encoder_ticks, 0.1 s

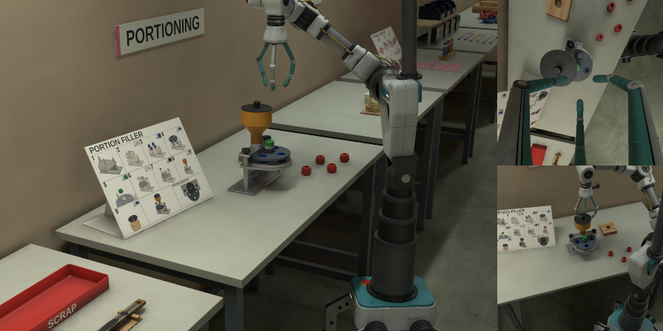R joints 133 21 -97 81 -56 103 104, 469 6 376, 0 0 -100, -74 67 0, 60, tips 0 -36 199, 32 18 199, -31 18 199. Torso joints 297. Base. Camera 655 2280 900, -4 -94 -34, -100 4 0
3565,2288,944,2970,1414,3215,3227,60,0,-36,199,32,18,199,-31,18,199,297,0,0,2048

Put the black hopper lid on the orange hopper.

done
